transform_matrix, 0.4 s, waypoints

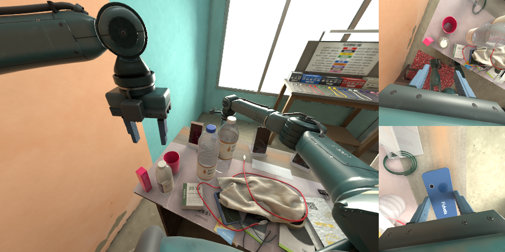R 603 -343 61, 1 0 -100, 85 -53 1, 57. L 366 16 324, 0 0 -100, -34 -94 0, 60. Base. Head -14 36. Camera 114 -21 531, 78 -20 -59, -24 -97 0
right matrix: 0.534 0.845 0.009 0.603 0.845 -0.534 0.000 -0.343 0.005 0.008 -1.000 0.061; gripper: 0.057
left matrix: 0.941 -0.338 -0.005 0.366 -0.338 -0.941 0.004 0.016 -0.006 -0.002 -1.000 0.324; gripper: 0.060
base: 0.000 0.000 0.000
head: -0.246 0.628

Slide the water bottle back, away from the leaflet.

right matrix: 0.534 0.845 0.011 0.603 0.845 -0.534 0.000 -0.344 0.006 0.009 -1.000 0.041; gripper: 0.045
left matrix: 0.941 -0.338 -0.005 0.366 -0.338 -0.941 0.003 0.016 -0.006 -0.001 -1.000 0.324
